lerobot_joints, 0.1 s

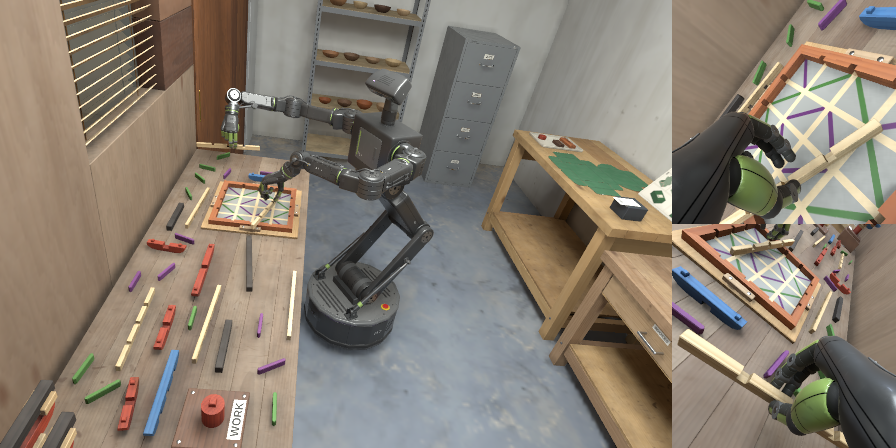R joints 82 59 -68 49 112 -89 -73, 534 -461 110, -1 1 -100, 45 90 0, 8, tips 15 35 125, 24 57 125, 6 57 126, -10 43 56, -22 41 51. L joints 91 25 -93 92 72 -55 25, 546 -4 82, 6 5 -100, -68 73 0, 20, tips 15 -30 123, 24 -64 125, 6 -66 125, -10 -40 65, -21 -39 59. Torso joints 376. Base. Camera 1228 1356 984, -51 -67 -54, -84 52 14
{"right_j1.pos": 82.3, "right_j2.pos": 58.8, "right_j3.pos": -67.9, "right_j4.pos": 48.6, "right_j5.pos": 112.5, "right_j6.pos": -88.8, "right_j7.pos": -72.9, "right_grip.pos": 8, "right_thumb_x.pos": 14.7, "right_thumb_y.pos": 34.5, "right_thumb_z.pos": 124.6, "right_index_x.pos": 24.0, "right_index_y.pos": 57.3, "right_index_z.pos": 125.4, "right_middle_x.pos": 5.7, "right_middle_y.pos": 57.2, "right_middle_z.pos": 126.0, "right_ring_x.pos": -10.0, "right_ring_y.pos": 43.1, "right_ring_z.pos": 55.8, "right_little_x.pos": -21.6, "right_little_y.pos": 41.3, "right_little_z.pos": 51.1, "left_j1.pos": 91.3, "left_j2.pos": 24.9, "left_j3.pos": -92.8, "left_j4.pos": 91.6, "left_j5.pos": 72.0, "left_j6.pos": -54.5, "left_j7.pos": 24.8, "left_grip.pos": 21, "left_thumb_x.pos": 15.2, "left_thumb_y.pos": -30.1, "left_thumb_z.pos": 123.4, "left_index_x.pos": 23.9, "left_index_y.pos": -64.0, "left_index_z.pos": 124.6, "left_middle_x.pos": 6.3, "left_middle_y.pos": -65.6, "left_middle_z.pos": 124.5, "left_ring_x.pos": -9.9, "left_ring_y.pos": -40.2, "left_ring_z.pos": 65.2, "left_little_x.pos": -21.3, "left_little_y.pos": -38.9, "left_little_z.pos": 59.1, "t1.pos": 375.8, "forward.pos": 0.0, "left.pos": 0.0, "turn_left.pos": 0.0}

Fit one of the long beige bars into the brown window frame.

{"right_j1.pos": 82.3, "right_j2.pos": 58.8, "right_j3.pos": -67.9, "right_j4.pos": 48.7, "right_j5.pos": 112.5, "right_j6.pos": -88.8, "right_j7.pos": -72.9, "right_grip.pos": 0, "right_thumb_x.pos": 14.8, "right_thumb_y.pos": 45.1, "right_thumb_z.pos": 121.6, "right_index_x.pos": 22.5, "right_index_y.pos": 52.5, "right_index_z.pos": 123.4, "right_middle_x.pos": 5.5, "right_middle_y.pos": 51.7, "right_middle_z.pos": 123.6, "right_ring_x.pos": -10.1, "right_ring_y.pos": 43.4, "right_ring_z.pos": 55.6, "right_little_x.pos": -20.9, "right_little_y.pos": 40.4, "right_little_z.pos": 51.9, "left_j1.pos": 91.3, "left_j2.pos": 24.8, "left_j3.pos": -92.8, "left_j4.pos": 91.6, "left_j5.pos": 71.7, "left_j6.pos": -54.5, "left_j7.pos": 25.0, "left_grip.pos": 23, "left_thumb_x.pos": 15.2, "left_thumb_y.pos": -28.2, "left_thumb_z.pos": 124.4, "left_index_x.pos": 23.8, "left_index_y.pos": -66.1, "left_index_z.pos": 125.7, "left_middle_x.pos": 6.0, "left_middle_y.pos": -65.6, "left_middle_z.pos": 125.6, "left_ring_x.pos": -9.8, "left_ring_y.pos": -40.2, "left_ring_z.pos": 66.0, "left_little_x.pos": -21.2, "left_little_y.pos": -38.9, "left_little_z.pos": 59.9, "t1.pos": 375.8, "forward.pos": 0.1, "left.pos": 0.2, "turn_left.pos": 0.0}
